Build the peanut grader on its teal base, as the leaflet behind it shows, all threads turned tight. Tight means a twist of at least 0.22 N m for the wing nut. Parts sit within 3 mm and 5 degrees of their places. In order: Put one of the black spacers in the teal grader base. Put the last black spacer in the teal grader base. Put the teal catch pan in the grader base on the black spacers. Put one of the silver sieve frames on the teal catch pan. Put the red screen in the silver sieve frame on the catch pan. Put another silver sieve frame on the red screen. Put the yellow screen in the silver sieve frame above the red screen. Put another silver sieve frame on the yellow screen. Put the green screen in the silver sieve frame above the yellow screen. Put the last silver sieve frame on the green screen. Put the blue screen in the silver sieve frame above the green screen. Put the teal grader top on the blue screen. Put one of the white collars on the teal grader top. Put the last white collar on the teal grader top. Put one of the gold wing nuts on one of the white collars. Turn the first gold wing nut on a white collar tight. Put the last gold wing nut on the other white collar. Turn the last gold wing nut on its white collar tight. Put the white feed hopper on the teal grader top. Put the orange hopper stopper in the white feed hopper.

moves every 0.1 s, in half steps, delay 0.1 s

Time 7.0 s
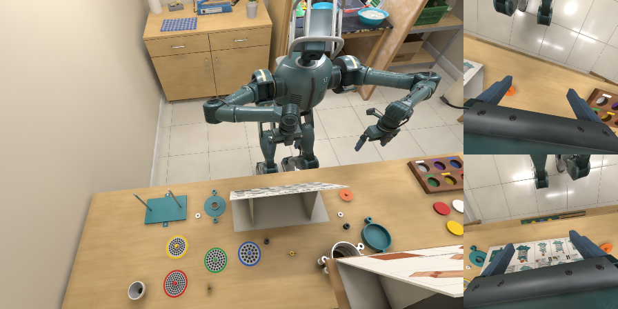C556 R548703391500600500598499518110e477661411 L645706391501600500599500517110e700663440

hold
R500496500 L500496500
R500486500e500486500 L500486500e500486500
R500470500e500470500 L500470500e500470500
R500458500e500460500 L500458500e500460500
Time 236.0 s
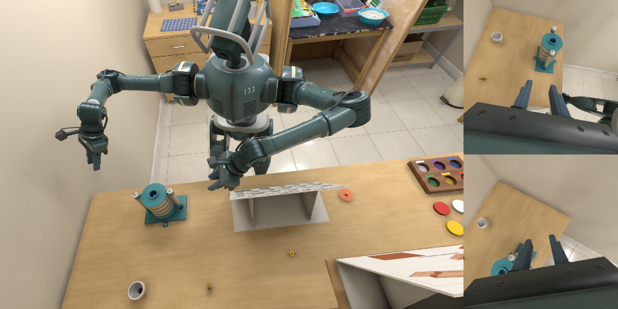C556 R366669357467587463426500567034e366644446 L478666333436577498498500600034e580614360

L615472471503486492500
L618478472503486492500e575504545
L618486472502486490500
L618494472502488490500
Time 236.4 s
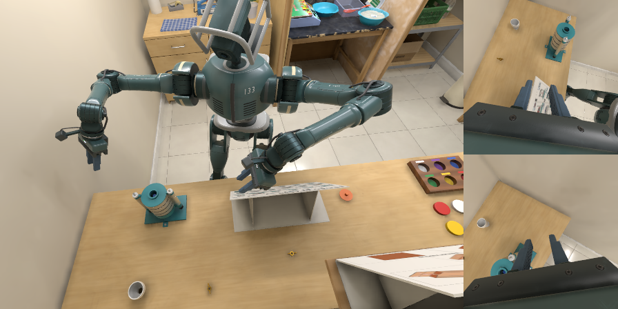C556 R366669357467587463426500567034e366644446 L503660327441580492487500599034e598614369

L619500469501486493500
L619506469501486493500e554528540
L619514469503488492500e547526539
L613520472503490492500e540528534
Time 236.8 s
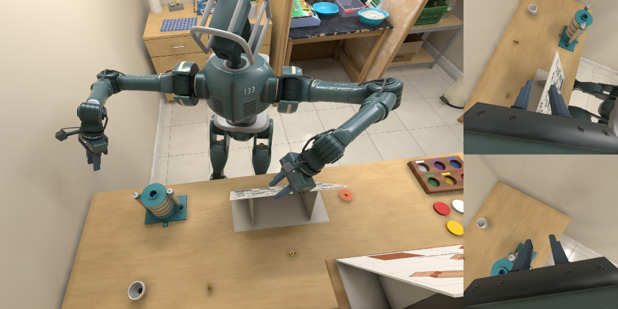C556 R366669357467587463426500567034e366645446 L529661321447584487477500597034e611620378

L611526471501490493500e536532531
L603530473502492495500
L583528478503494496500
L563526484501494497500e518534509
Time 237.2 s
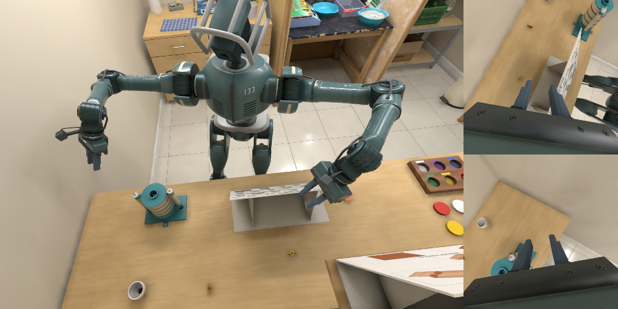C556 R366669357467587463426500567034e366645446 L553666315451586485470500595034e619627385

L538518490e512524505
L520510495
L508502498
L502500499501500497500
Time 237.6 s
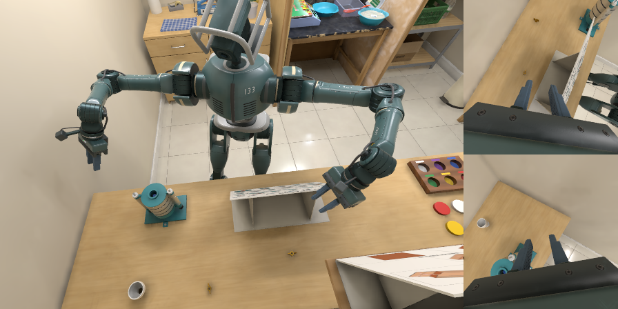C556 R366669357467587463426500567034e366644446 L560670313452586484468500595034e622632387

hold
hold
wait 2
L497500499
hold
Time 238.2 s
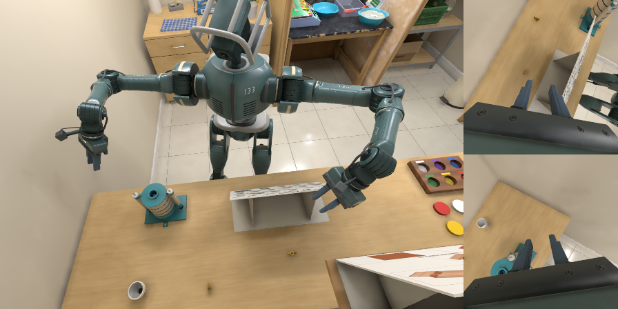C556 R366669357467587463426500567034e366645446 L561670313453587484468500595034e622631387

hold
hold
B500502503
B499507511
B497515522
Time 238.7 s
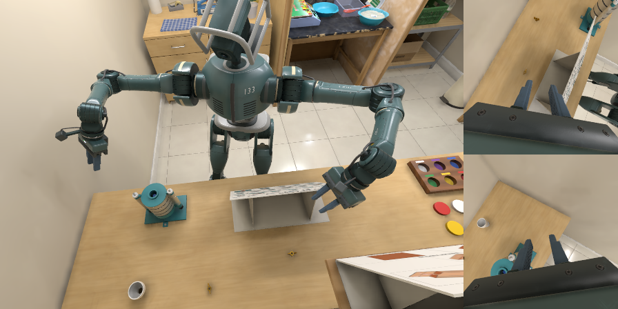C556 R367669356467587463425500567034e367644445 L561670313453587484468500595034e622631387

B496523533
B495528541
B495530545
B494531546
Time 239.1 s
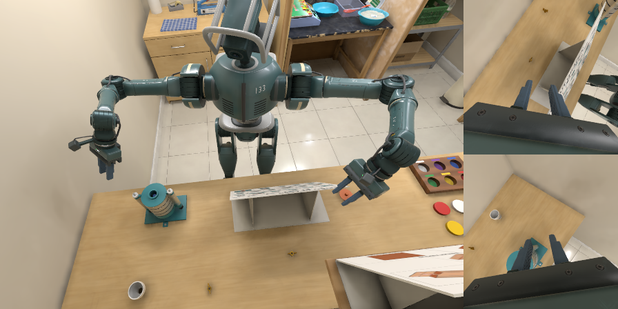C556 R385669344470587460420500559034e376644433 L582670319455587480459500591034e636631398

B495528543
B496524537
B497518528
B498511517
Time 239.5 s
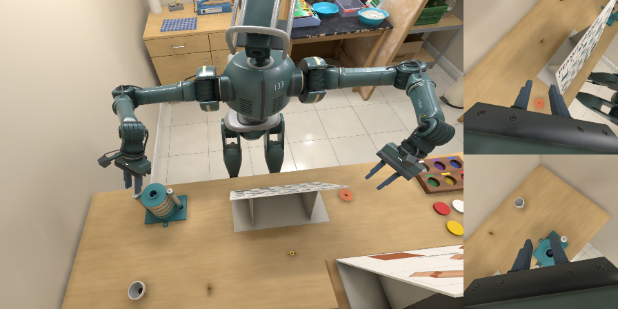C556 R412669330476587456412500548034e392644417 L612670331457587474447500585034e654631417

hold
hold
hold
hold
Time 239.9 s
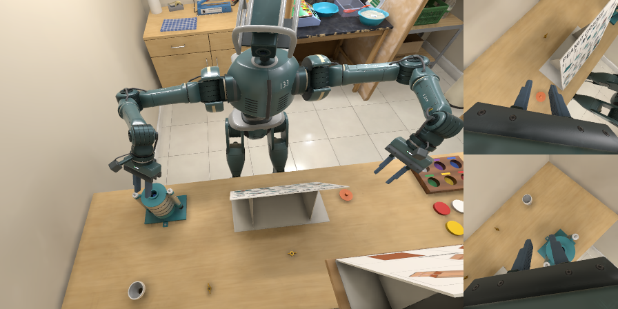C556 R419669328477587456411500546034e396644413 L617670334458587473445500584034e658631422

hold
hold
hold
R508512490500500500506
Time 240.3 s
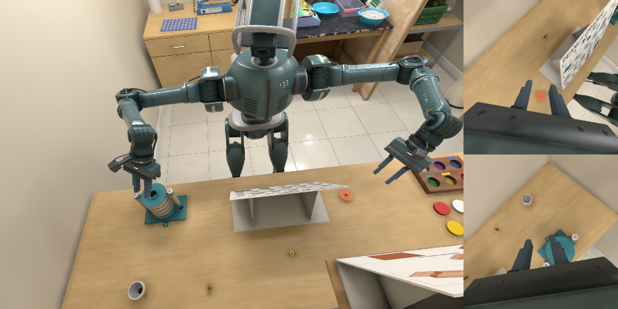C556 R418669328477587455411500546034e396644413 L617670334458587473445500584034e658631421

R517524476498498500500
R531544454497496503500
R542564440495494503500
R550572430493492504500
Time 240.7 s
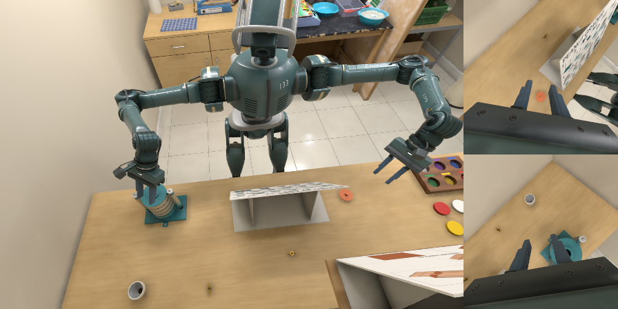C556 R422675322477586454410500544040e397643409 L617670334458587473445500584034e658631422

R554574427493490504500
R555578425490488502500
R555578425490488502500e538494430
R555576425491488504500
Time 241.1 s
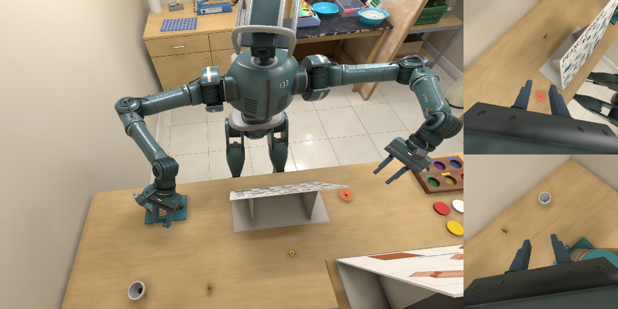C556 R434691306478583448408500538040e403641395 L617670334458587473445500584034e658631422

R555572425489488504500
R556576427488488503500
R555576425488488503500
R557576424488488503500
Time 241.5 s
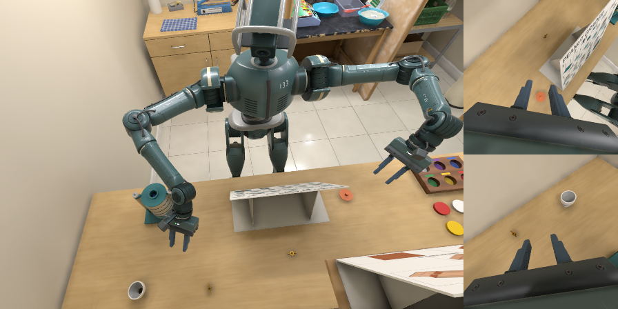C556 R445708290481578441405500530040e414644379 L617670334458587473445500584034e658631422

R557576424490490502500
R556574429490490502500e576544445
R555570431490490500500
R546560439494494501500
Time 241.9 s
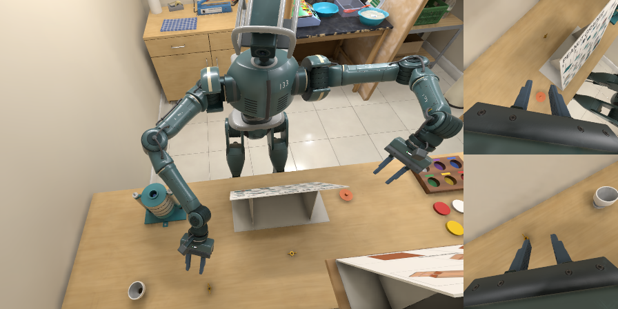C556 R458725273484574434403500523040e429653366 L617670334458587473445500584034e658631422

R537550451496496501500
R525534466496496501500
R514520479
R506506491
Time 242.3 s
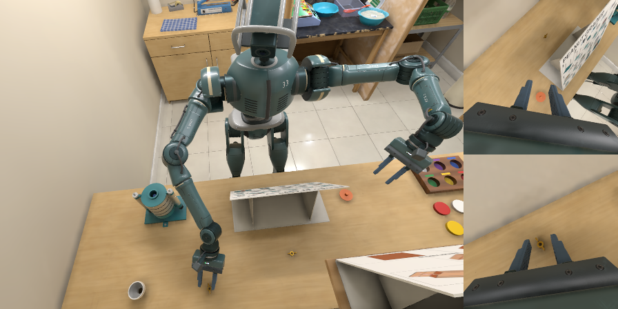C556 R466737262487571431402500519040e444663359 L617670334458587473445500584034e658631422

hold
hold
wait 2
R500500498
hold
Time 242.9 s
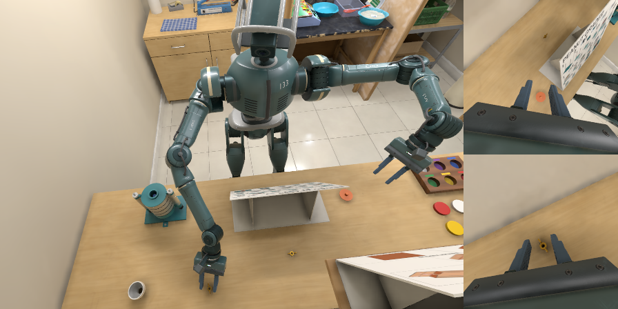C556 R467738261487571431402500519040e446664359 L617670334458587473445500584034e658631422

hold
hold
R500516500
R498530500
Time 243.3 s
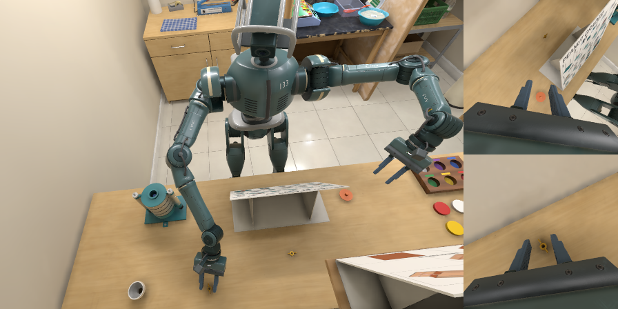C556 R467738261487571431402500519040e446664359 L617670334458587473445500584034e658631422

R500532500
R502524500
R500514502498500500500
hold
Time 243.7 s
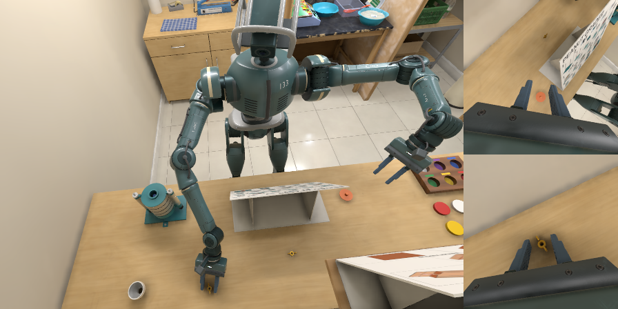C556 R467744261487571431402500519040e449668359 L617670334458587473445500584034e658631422

hold
hold
R500500498500500500460
hold
hold
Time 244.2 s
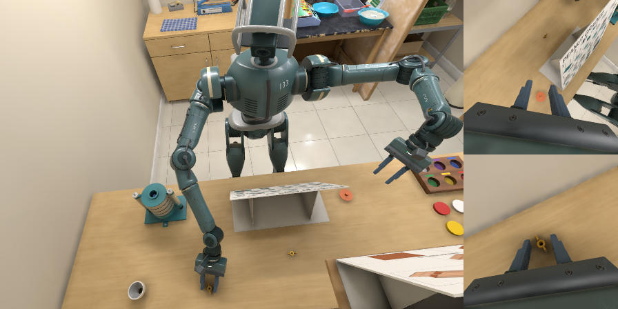C556 R466744261486570430402500519035e449669359 L617670334458587473445500584034e658631422

hold
hold
hold
hold
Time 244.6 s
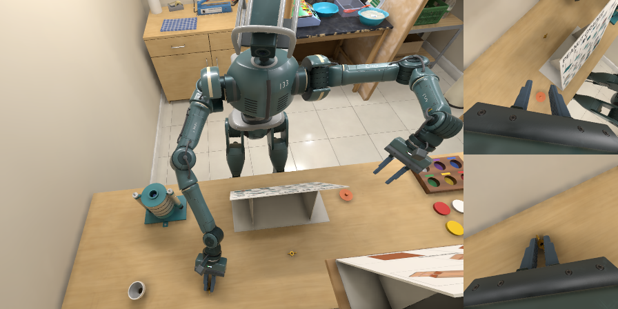C556 R467744261486570430402500519014e449669359 L617670334458587473445500584034e658631422

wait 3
R500482500
R498462502
R491442508500498500500e464454504
R481428518500496500500
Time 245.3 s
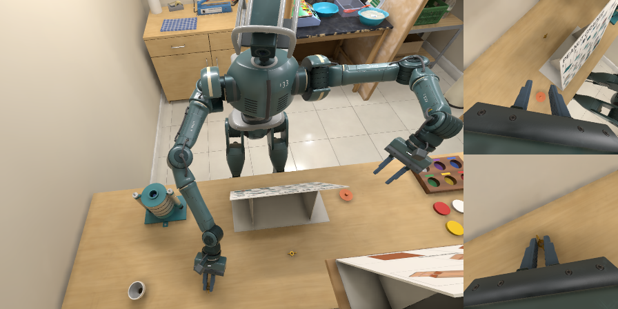C556 R466739261487570430402500519014e446666359 L617670334458587473445500584034e658631422

R461422539502492500500
R447424558502486500500
R437428567500482500500
R432434572500480500500e401454581
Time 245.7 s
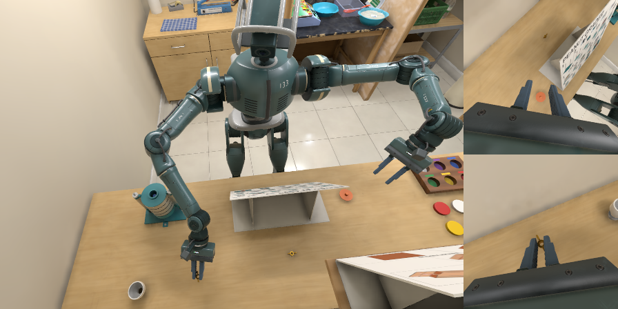C556 R457722271492570429401500511014e429653366 L617670334458587473445500584034e658631421

R432438576502478500500e409458591
R431440578502476500500
R429446581502476500500
R429448579502476502500
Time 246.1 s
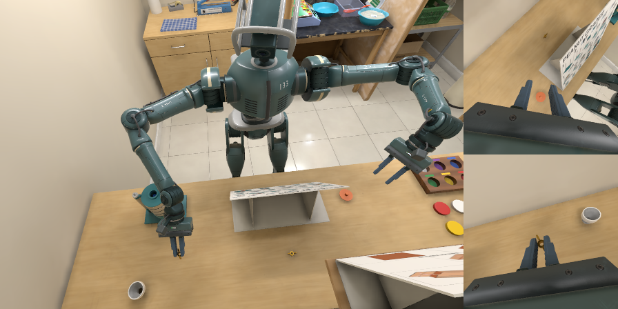C556 R443708288505570429400500494014e408645386 L617670334458587473445500584034e658632422

R427448581502474502500
R428450583500474500500
R424452584500474500500
R424456584502474500500
